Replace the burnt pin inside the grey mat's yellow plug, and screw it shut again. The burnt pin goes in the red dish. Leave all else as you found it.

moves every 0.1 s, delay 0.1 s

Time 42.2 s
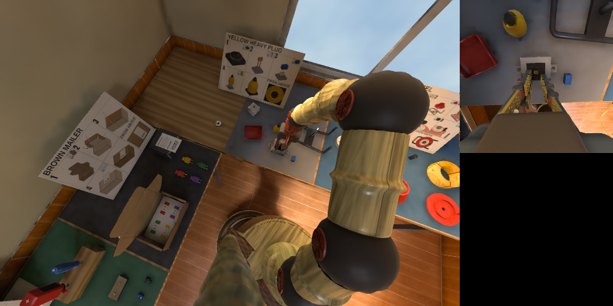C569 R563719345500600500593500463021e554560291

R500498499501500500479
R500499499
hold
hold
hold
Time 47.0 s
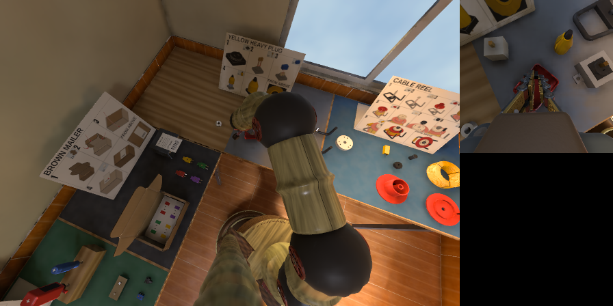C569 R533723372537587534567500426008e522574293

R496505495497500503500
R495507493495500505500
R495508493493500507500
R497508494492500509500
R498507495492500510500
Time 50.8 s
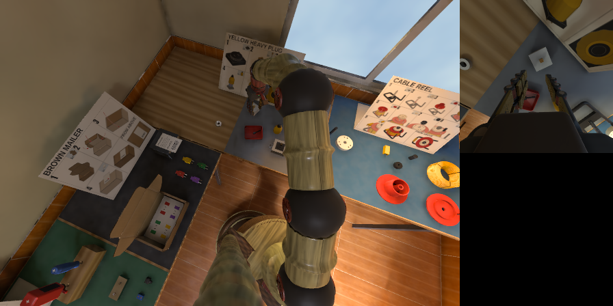C569 R533711400504600503587495548044e536580312

R502499523497476503500
R501499517498484502500
R501498511499490502500
R500498505500495501500
hold
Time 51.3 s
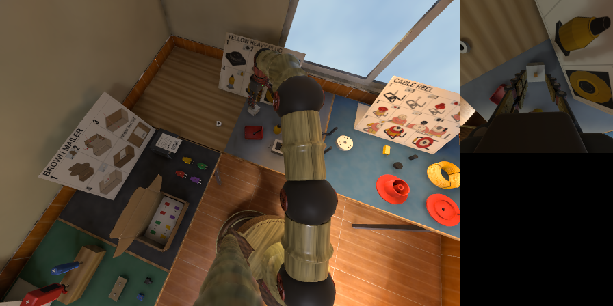C569 R534712409500600499571501570044e538590317

hold
hold
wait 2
R501498499
hold
hold
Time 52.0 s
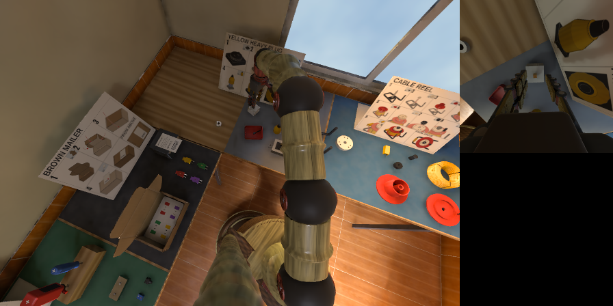C569 R534712409500600499571501570044e538590317

hold
R502501494501500500478
R504505490501499500500
R504510491
R502513496
R500512499
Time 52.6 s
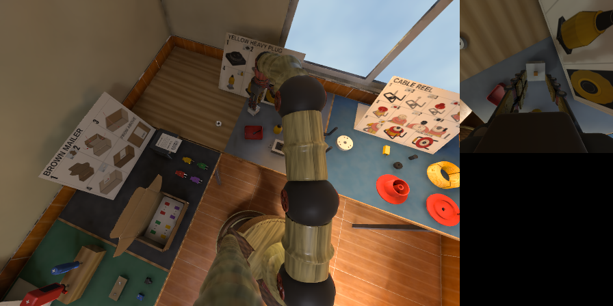C569 R535715407500600500571500571043e538590317

R500510499
R500504498
hold
hold
R500498498500500500478
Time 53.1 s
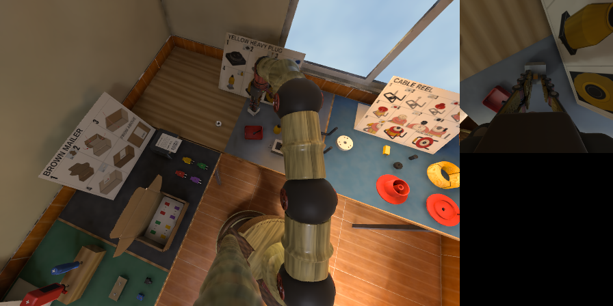C569 R535719407500600500571500571022e538592317

hold
hold
hold
hold
hold
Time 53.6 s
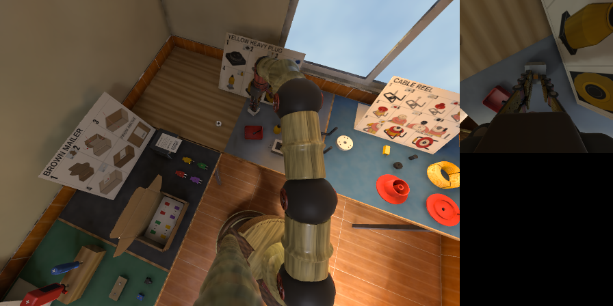C569 R535719407500600500571500571014e538592318

hold
hold
hold
hold
hold
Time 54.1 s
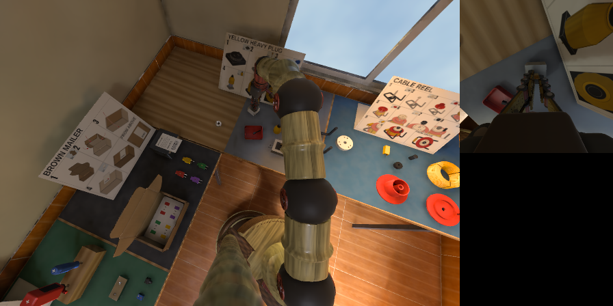C569 R535719407500600500571500571009e538592318

hold
R500491499
R500484499
R500475499
R500472498
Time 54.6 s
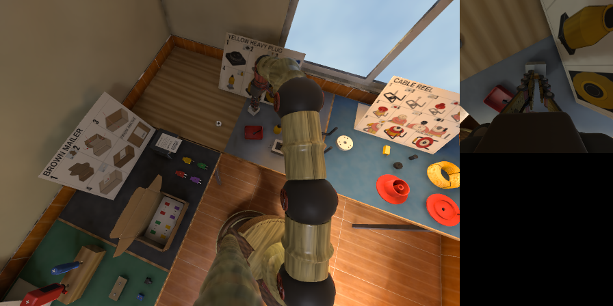C569 R535716407500600500571500571008e538589316

R500470498
R500472498
R500479498
R500485499
hold
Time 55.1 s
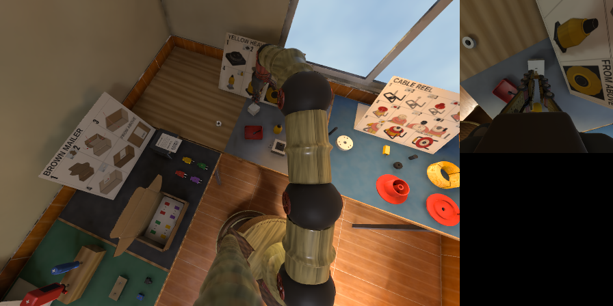C569 R535703407500600500571500571008e538583314

hold
R500498498
hold
hold
hold
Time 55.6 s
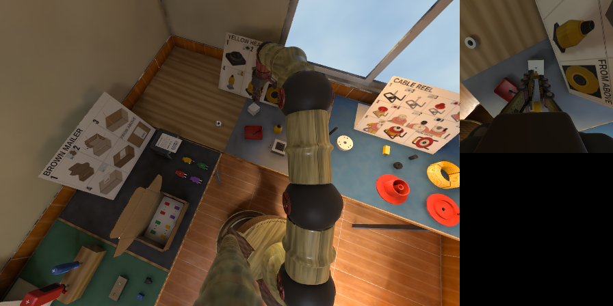C569 R535703407500600500571500571008e538583314

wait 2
R503495493501502500500
R506492486502504500500
R511485475507508500500
R515480466511512500500
R518477460515517501500
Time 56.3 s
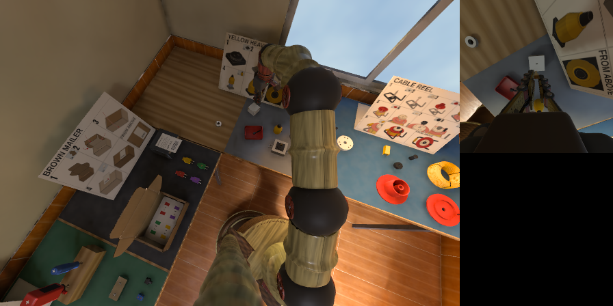C569 R538700400500600507576496565008e540569304

R519478458518520503500
R521479454517523504500
R524479449513527506500
R526480445506530507500
R527483443499532508500
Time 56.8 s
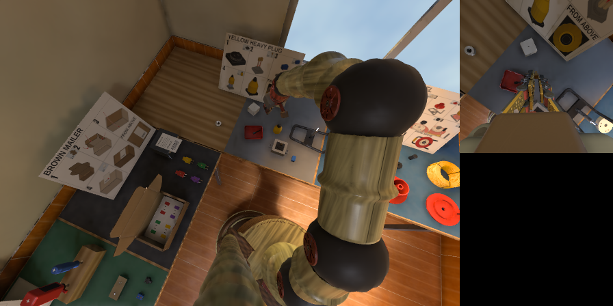C569 R548689378502594534596489526008e545546280

R526490442491531508500
R526498442483529508500
R523510448479526507500
R518521459480521505500
R512529472484516503500
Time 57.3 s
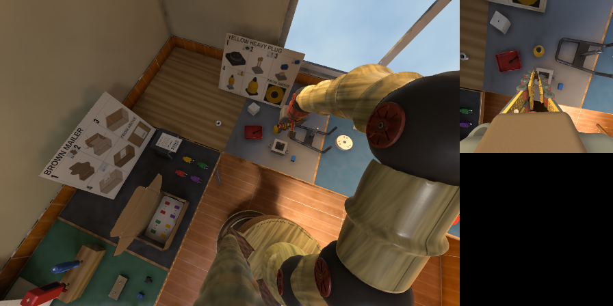C569 R561689351502599512597501477008e550542275

R506530485490511501500
R502526493496507500500
R500521497499503500500
R500516497
R501512498
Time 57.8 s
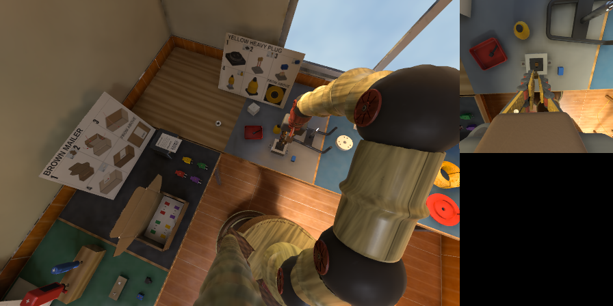C569 R563703345500600500593499463008e553550283

R500508499
hold
hold
hold
hold
